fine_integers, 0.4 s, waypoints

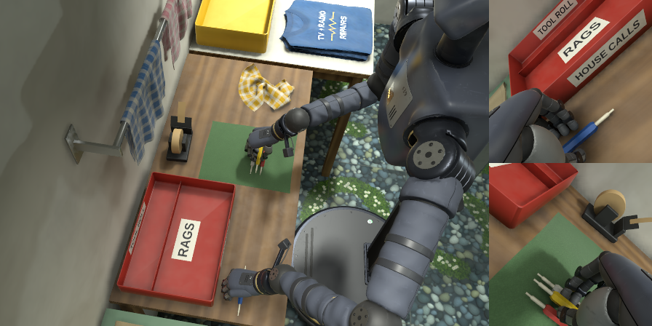R 429 -99 808, -1 0 -100, 100 0 -1, 9, tips 15 34 125, 21 58 125, 4 57 126, -12 54 121, -28 54 109. L 436 335 796, 0 0 -100, -99 17 0, 25, tips 15 -26 124, 21 -67 126, 4 -67 125, -13 -68 122, -28 -70 109. Base. Camera 427 765 2099, 3 -54 -84, -99 -10 3
42877,-9898,80831,-22138,-22195,67,856,1511,3398,12468,2135,5800,12536,387,5708,12585,-1216,5358,12118,-2768,5398,10923,43640,33492,79569,-20195,24023,22,2547,1480,-2649,12419,2092,-6670,12580,379,-6720,12548,-1270,-6769,12201,-2794,-6954,10926,0,0,0

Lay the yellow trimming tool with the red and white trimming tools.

42889,-9902,80817,-22140,-22188,80,0,1412,4399,12167,2135,5300,12436,427,5350,12437,-1252,5183,12120,-2749,5470,10922,43655,33474,79544,-20182,24026,23,2191,1480,-2849,12419,2092,-6270,12580,379,-6420,12548,-1270,-6369,12201,-2794,-6654,10926,0,0,0
